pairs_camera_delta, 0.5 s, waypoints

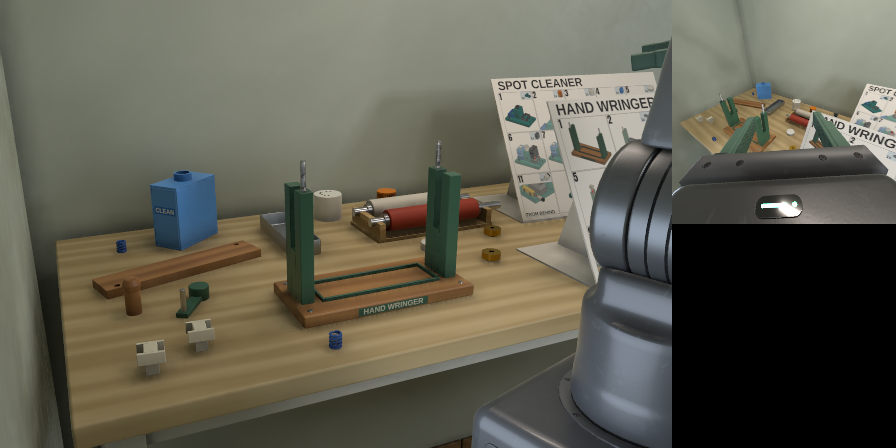R 413 -222 873, -83 3 56, 52 -34 78, 82. Base. Camera 1230, 0 -95 -32

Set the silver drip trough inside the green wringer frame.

position x=-124 y=+10 z=+62 rotation rx=+11.2 ry=-20.0 rz=-22.2
